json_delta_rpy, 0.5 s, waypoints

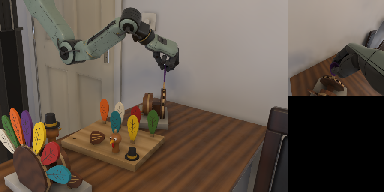R 751 -82 241, -2 49 -87, 98 19 8, 1, tips 19 43 148, 31 63 150, 8 62 150, -13 51 67. Camera 925 -1183 477, -22 92 -32, 97 24 4

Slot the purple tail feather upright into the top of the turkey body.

{"arm": {"position": {"x": -0.6, "y": -0.5, "z": -8.9}, "grip": 0.00, "thumb": {"thumb_x": 2.0, "thumb_y": 18.3, "thumb_z": -6.6}, "index": {"index_x": -2.0, "index_y": -8.3, "index_z": -3.2}, "middle": {"middle_x": -0.7, "middle_y": -9.1, "middle_z": -4.4}, "ring": {"ring_x": 0.0, "ring_y": 0.0, "ring_z": -0.1}}}
